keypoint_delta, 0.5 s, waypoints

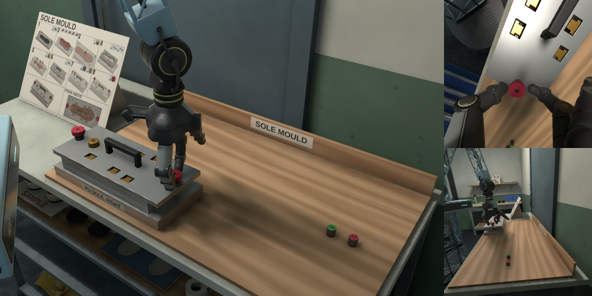R -108 610 830, 0 100 0, 22 0 98, 40, tips 0 -33 176, 30 125 157, 0 31 178, -30 125 157. Base. Camera 729, 0 55 84, 100 0 0

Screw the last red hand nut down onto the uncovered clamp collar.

R500500500501500510500500490t500506500i500499500m500495500r500500500 B500500500
